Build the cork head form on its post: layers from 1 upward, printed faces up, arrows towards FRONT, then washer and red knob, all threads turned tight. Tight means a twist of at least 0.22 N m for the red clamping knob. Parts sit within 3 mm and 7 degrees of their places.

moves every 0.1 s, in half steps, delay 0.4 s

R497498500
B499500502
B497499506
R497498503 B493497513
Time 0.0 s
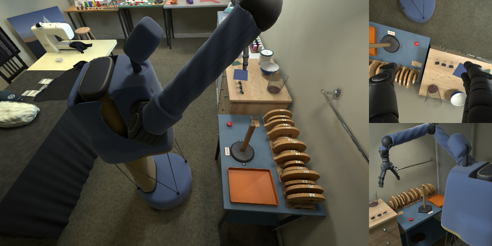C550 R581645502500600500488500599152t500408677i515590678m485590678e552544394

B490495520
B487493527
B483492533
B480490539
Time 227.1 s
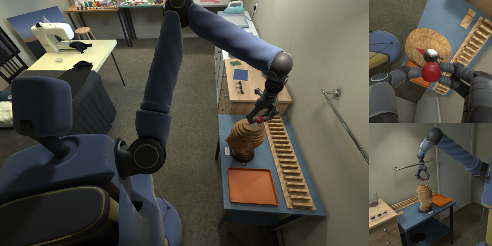C550 R590677404500600499594500534032t500472658i515527660m485526659e492558444

R498502496
hold
hold
hold
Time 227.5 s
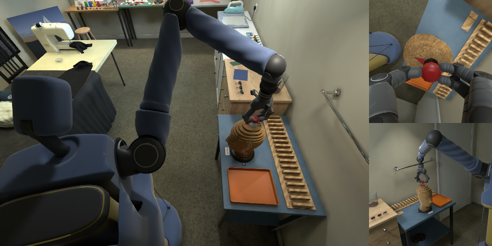C550 R589682406500600499594501534032t500472658i515527660m485526659e492561446

hold
R500500497
R500502497e508502499
R500504497
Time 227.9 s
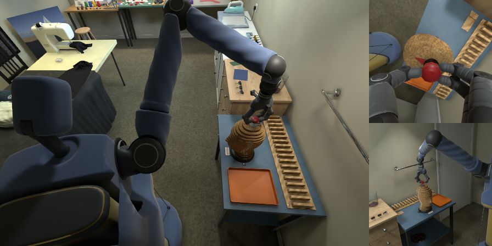C550 R589682407500600500594500534032t500472658i515527660m485526659e492561446

R498504496
R498504496t500507497m500493497
R498506499
R498506499
R497506497
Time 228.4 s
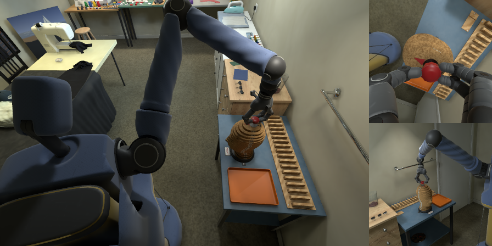C550 R589683407500600500594501534032t500472658i515527660m485526659e493561446

R498504496
R498506496
R498506499
R498504499
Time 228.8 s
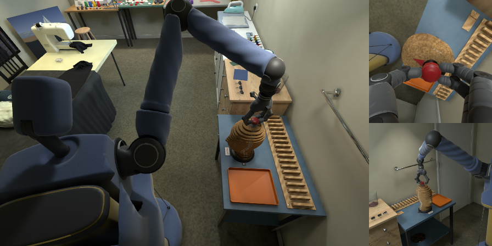C550 R589685407500600500594500534032t500471658i515527660m485526659e493562446

R498496496
hold
hold
hold
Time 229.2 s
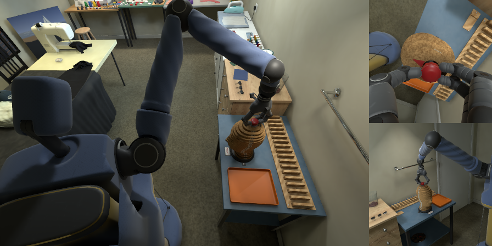C550 R589687407500600500594500534032t500471658i515527659m485525659e494563447

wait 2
R498498499501536498500
R498498499501574498500
R498498499501594498500t500507498i500494498m500495498e506478481
R500498497500600500500t500506498
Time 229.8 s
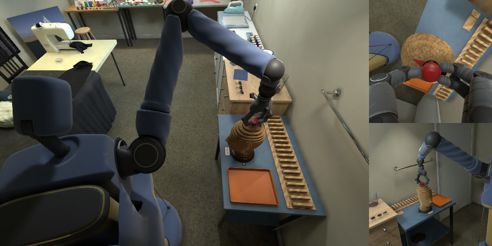C550 R589686406500600500594500534032t500471658i515527659m485525659e493563447

R498498499500602500500
R500498497500602500500e510478480
R497498497500602500500
R497498497500602500500e510474477
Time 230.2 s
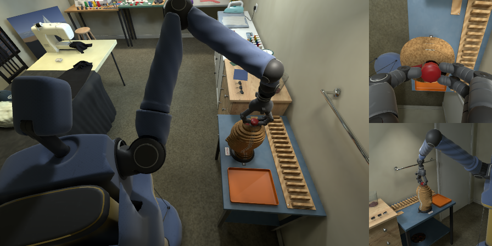C550 R589686407500600500597500474033t500471658i515527659m485526659e493558443

R500498497500602500500
R498498496500602500500e511476475
R497498497498602499500
R497498497498602499500e511478472
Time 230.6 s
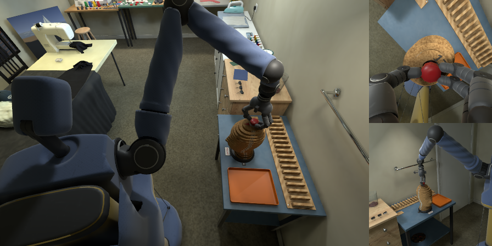C550 R589686407500600500554500416033t500471658i515527659m485526659e494552438

R497498497500602500500
R498498496500604500500
R498498496500602500500e517478472
R497500497500602500500
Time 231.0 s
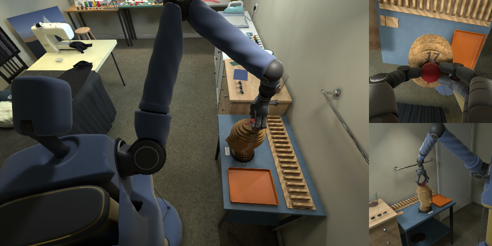C550 R589686407500600499483499401033t500471658i515527659m485525659e494546433

R497500497500602500500e518478468
R497500497500602500500
R497500497500602500500e518480468
R497500497500602500500
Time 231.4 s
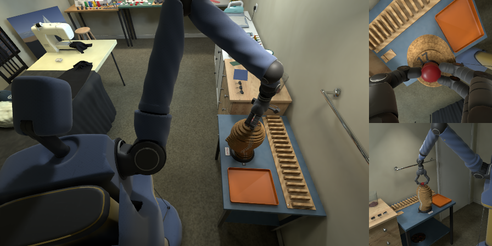C550 R590686407499600500421499439033t500471658i515527659m485525659e496540426

R497500497500602500500e519480466
R497500497500602500500
R497500497500602500500e520482465
R497500497499602502500
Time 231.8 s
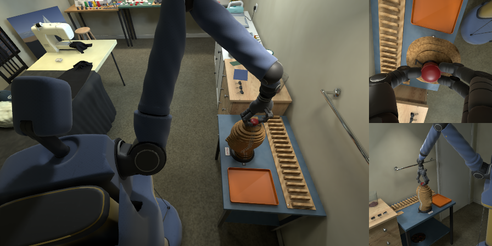C550 R590686407499600500400499509033t500471658i515527659m485525659e498535418

R497500497500602500500e522484463
R497500497500602500500
R497500497500602500500
R497500497500602500500e525488463
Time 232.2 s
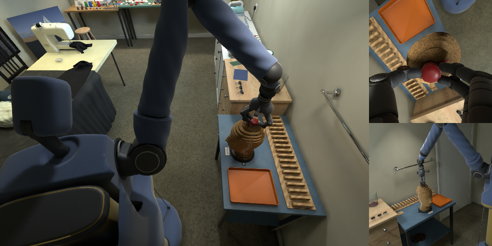C550 R590686406500600500432499574033t500471658i515527659m485525659e500530410

R497500497500602500500
R497500497500598500500
R497500497500594500500e525492466
R497500497500566500500
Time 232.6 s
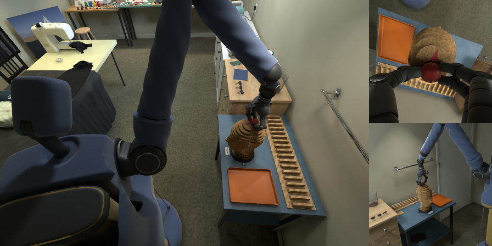C550 R589686406500600500500500600032t500471658i515527659m485525658e502526402

R497500497500530500500
hold
hold
R497496497500500500500
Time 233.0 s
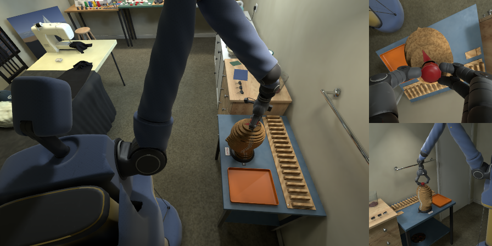C550 R589686406500600501559500581032t500471658i515527659m485526658e505522394

hold
hold
hold
hold
R497496497500500500500
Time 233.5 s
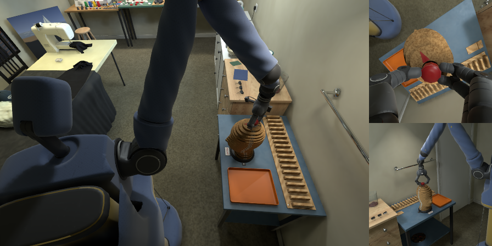C550 R589686406500600500562500578033t500471658i515527659m485526659e505522394

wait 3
R497500497501500498500t500504500i500496499m500497500
Rt500501500i500499500m500499500
R497500497500488497500t500499500i500501500m500501500
R498502499498472499500t500497500i500502500m500502500
R498502499500444500500t500496500i500503500m500504500
R498500499500418500500t500495501i500505500m500505500e504520532
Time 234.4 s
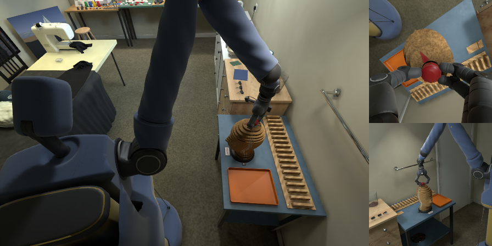C550 R589686406500600501563500578033t500471658i515527660m485526659e505522394

R500496497500402500500t500496500m500505500
R498494496500398500500m500504501
R498496496502398501500t500499500m500502501
R500498497502400501500e504524538
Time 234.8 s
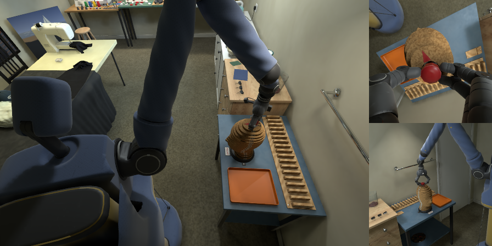C550 R589687406500600500539500592039t500468658i515530660m485529659e503524399

R501498498501400498500
R500496497501398498500
R497496497500398500500e503528540
R498496499500398500500
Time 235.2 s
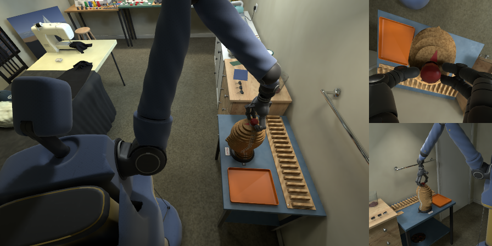C550 R589687406500600500467500594046t500465658i515533660m485533660e501528407

R500496497500398500500
R500498497500398500500e504530538
R498498499500400500500
R498496499502398501500
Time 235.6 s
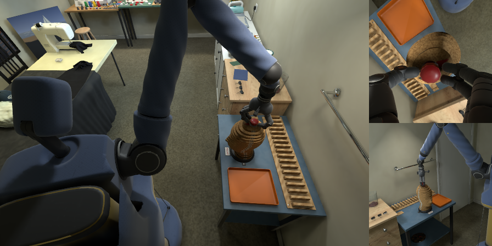C550 R589687407500600500412500548046t500465659i515533660m485534660e498533416

R497496497502398501500e504532535
R497498497500398500500
R497498497500400500500e504530532
R498496499500400500500
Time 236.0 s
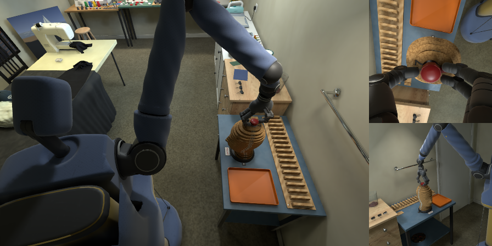C550 R590687407500600500403500476046t500465659i515534660m485534660e496539424

R500496497503398500500
R498498496500398500500e505534531
R497498497500398500500
R497496497500398500500
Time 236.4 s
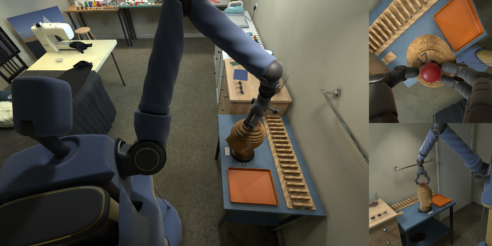C550 R589687407500600499444499417046t500465659i515533660m485534660e495544430

R497496497502398501500e507532525
R497496497502400501500
R498498496500400500500e507530522
R498496496500398500500
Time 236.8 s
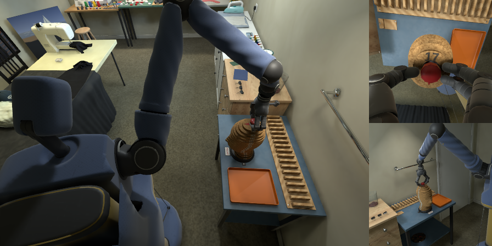C550 R589687407500600499515499401046t500465659i515534660m485534660e493551437

R497496497500398500500
R498498496500398500500e510532522
R498498496500402500500
R498496496502404501500
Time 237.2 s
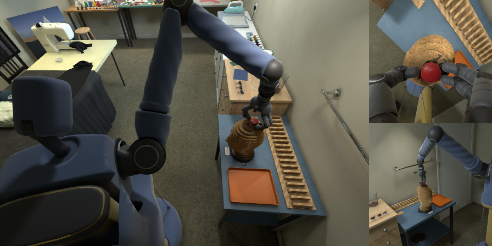C550 R589687407500600499577499437046t500465659i515534660m485534660e493556442

R498496496502428501500
R498498496500466500500
hold
hold
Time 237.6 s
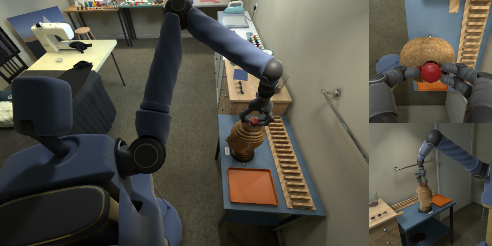C550 R589687407501600499600499504046t500465659i515534660m485534660e493562447

R500496497502504501500t500504500i500495500m500495500
R500496497502508501500t500511500i500490500m500489500
R500496497500512500500t500501500i500499500m500499500
R498496499501520498500t500503500i500498500m500498500e505494494
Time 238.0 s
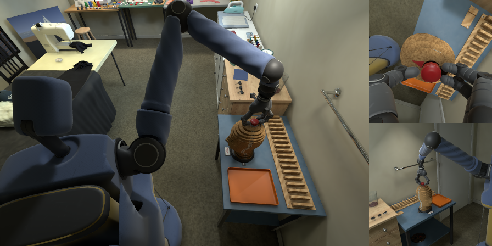C550 R589687407500600500596500528046t500465659i515534660m485534660e493564448

R497496500501548498500t500500499i500499499m500499499
R497496497500578500500t500504498i500495499m500495499e507480483
R497498497500594500500t500506497i500494498m500493498
R498498499500600500500t500507497i500494498
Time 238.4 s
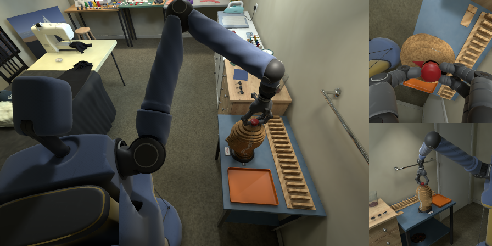C550 R589687406500600500598500522037t500469659i515529660m485528660e493562447

R498498499500602500500i500494498e508478478
R498496499500602500500t500507498
R498496499500602500500m500495499
R498498499500602500500e511476478
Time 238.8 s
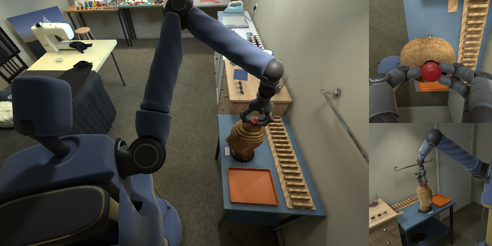C550 R589687407500600500594500466034t500470658i515527659m485526659e493557443

R498498499500602500500
R500498497500602500500e512476474
R500498497500602500500
R498498496500602500500e512478474
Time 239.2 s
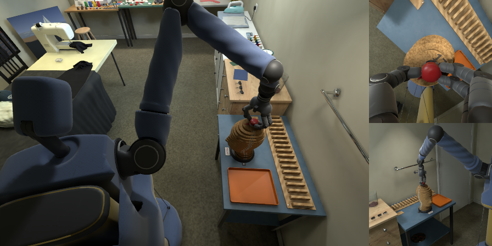C550 R589687407500600500547500412033t500471658i515527659m485526660e493552438

R498498496500602500500
R498498496500602500500e515476471
R498498496498602499500
R498498496498600499500e515478471
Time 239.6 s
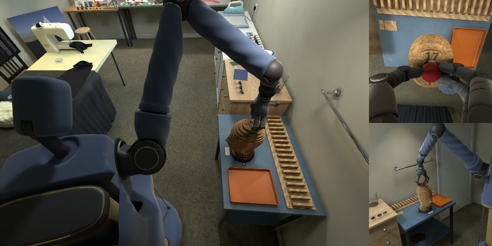C550 R589687407500600500475500403033t500471658i515527659m485526660e495546432

R497498497500600500500
R498498496500602500500
R497500495500602500500e518480468
R495500496500602500500
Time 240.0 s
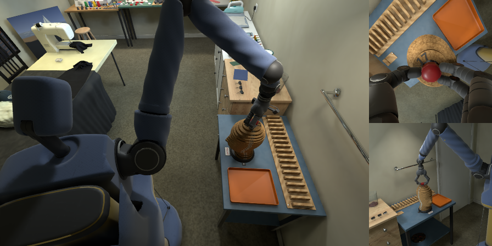C550 R590687407500600499416499445033t500471658i515527659m485525660e496540425

R495498496500602500500
R495500496500602500500e519482466
R495500496498602499500
R495500496500600500500e522482463
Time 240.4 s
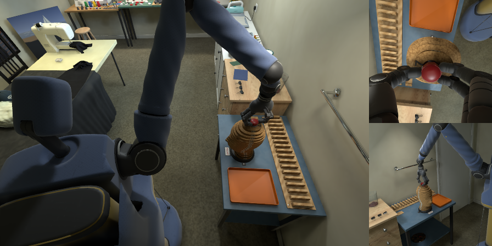C550 R590687407499600500401499516033t500470658i515527659m485525660e498534417

R495500496500602500500
R495500496500602500500e524484460
R494500498500602500500
R494500498500602500500
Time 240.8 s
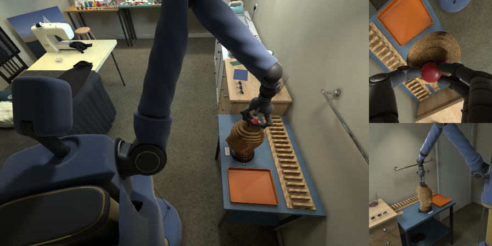C550 R590687406500600500438500578033t500470658i515527659m485525660e500530410

R496500499500600500500e525488463
R496500499498596499500
R496500499500570500500
R496500499500534500500
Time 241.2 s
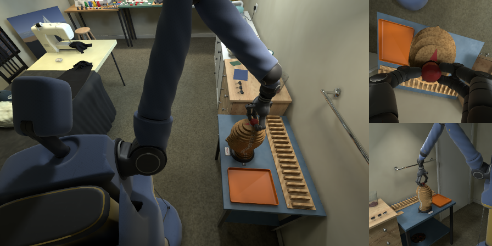C550 R589687406499600500506500600033t500471658i515527659m485525660e503525401

hold
hold
R498496499500500500500
hold
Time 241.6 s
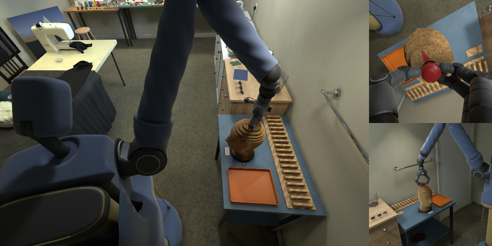C550 R589687406499600500561500579033t500471658i515527659m485525660e505523395

R497498497
hold
R497496497500500500500
hold
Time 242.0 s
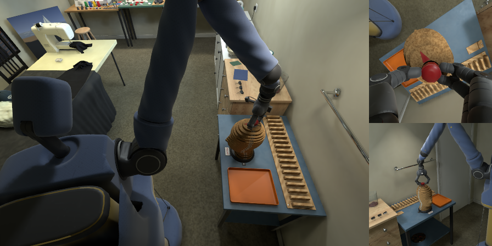C550 R589687406499600500562500578033t500471658i515527659m485525660e505523395

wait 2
R497498497500502500500t500506498m500495498
R496500499501500498500t500503499i500498499m500498499
R496500499501490498500t500499500i500501500m500501500
R497500497500472500500t500498500i500502500m500502500
R498500499500442500500t500497500i500502500m500503500
R498500499500418500500t500496500i500503500m500504500e500520540
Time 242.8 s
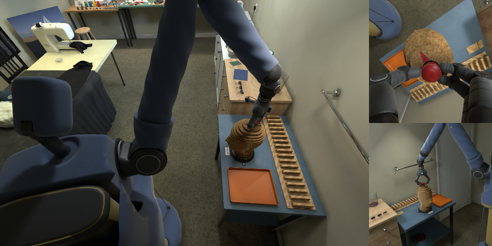C550 R589687406499600500563500577033t500471658i515527660m485526660e505523395

R498498499500404500500t500496500i500504500m500506500
R500496497501400498500m500506500e497524543
R501496496501398498500m500503500
R500496497500398500500e500526540
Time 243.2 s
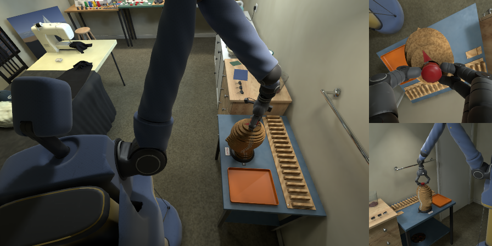C550 R589687406499600501539500592038t500469658i515530660m485529660e503525400

R500496497500398500500
R500496497500398500500
R498498499500398500500e501528541
R498498499500400500500
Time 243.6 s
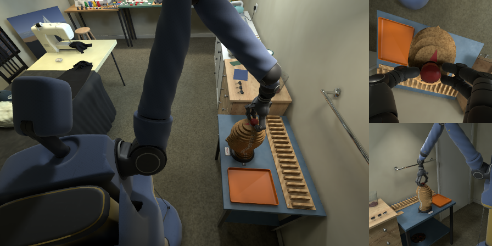C550 R589687406500600500467500595046t500465658i515533660m485534660e500529408

R498496496500400500500
R497496497500398500500
R498496499502398501500e504530535
R498498499502398501500
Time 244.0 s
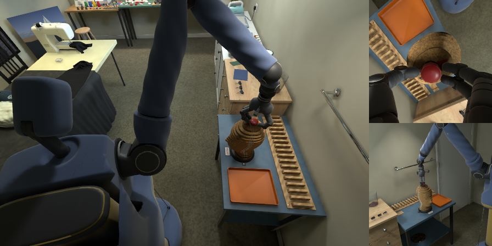C550 R589687407500600500412500548046t500465658i515534660m485534660e498534417

R500498497500398500500e505528531
R498498496501398498500
R496496499500400500500
R497496497500400500500
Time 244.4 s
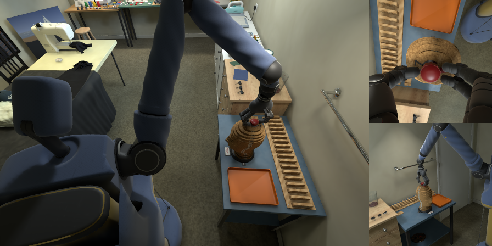C550 R590687407500600499403499476046t500465658i515534660m485534660e496540425

R498496499500398500500e506530527
R498496496502398501500
R498498496502398501500
R497498497500398500500
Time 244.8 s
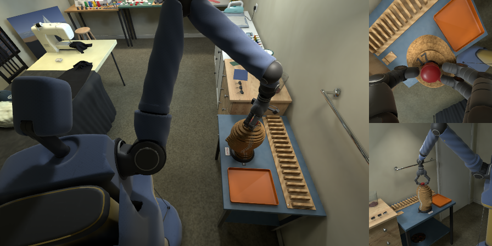C550 R589687407500600499444499417046t500465658i515534660m485534660e494546432

R497496497500398500500e506530527
R497496497500400500500
R498496496502400501500
R498498496502398501500e511530521
